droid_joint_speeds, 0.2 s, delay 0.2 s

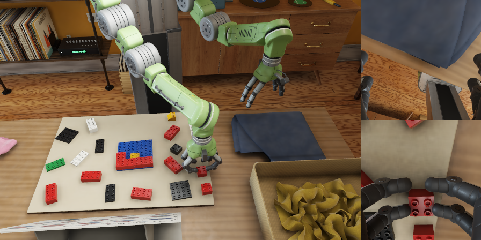R joints -25 40 9 42 144 111 83, 597 39 25, 0 0 -100, 9 100 0, 13, tips 18 -17 129, 18 12 128, -18 21 130, -18 -21 130. L joints 21 -30 85 59 117 152 -162, 427 328 143, 0 -1 -100, 20 -98 0, 126, tips 18 74 147, 18 -74 147, -18 -74 147, -18 74 147. Torso joints 729. Base. Camera 1138 -145 824, -69 15 -71, 24 97 -2

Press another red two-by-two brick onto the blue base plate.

[0.01, -0.15, 0.20, 0.15, -0.15, 0.29, -0.16, 0.89, 0.000, 0.000, 0.000, 0.000, 0.000, 0.000, 0.000, -0.008, -0.001, 0.000, 0.006, 0.000, 0.00, -0.01, 0.00, 0.01, 0.00, 0.00, 0.00, 0.00, 0.000, 0.000, 0.000, 0.000, 0.000, 0.000, 0.000, 0.000, 0.000, 0.000, 0.000, 0.000, 0.000, 0.000, 0.000, 0.00]
